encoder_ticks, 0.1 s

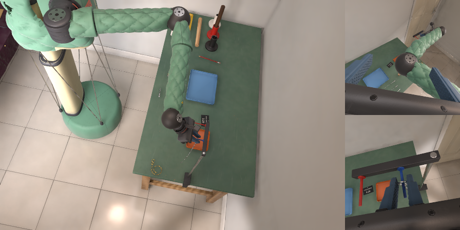R joints 95 -13 97 108 130 83 -93, 757 -675 466, 67 -9 -74, -13 -99 0, 17. L joints 94 30 -41 122 -95 87 36, 579 -24 910, 47 -69 -56, -84 -55 -3, 110. Torso joints 892. Camera 520 -1165 1682, 8 44 -89, 99 4 12
3133,1905,3152,3271,3528,2991,995,17,3119,2384,1580,3441,972,3034,2455,110,892

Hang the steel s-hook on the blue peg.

3140,1904,3155,3272,3526,2985,991,35,3125,2382,1582,3434,976,3037,2454,110,885
